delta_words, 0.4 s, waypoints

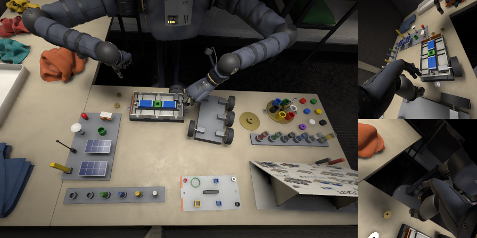R -227 611 559, 0 100 0, -1 0 100, 43, tips 15 18 124, 24 76 125, 7 76 125, -10 40 66, -21 39 59. L 98 616 414, -1 100 3, 90 0 43, 33, tips 15 -23 124, 24 -71 125, 6 -71 125, -10 -41 65, -22 -40 58. Base. Camera 744, 6 89 46, 100 -6 0

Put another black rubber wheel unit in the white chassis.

R right 0 open 1t500500500m500499500l500500500 L right 59 up 3 near 55 tipnear 1 ccw 24 open 1t500500500i500500500m500500500r500500500l500500500 B500500500
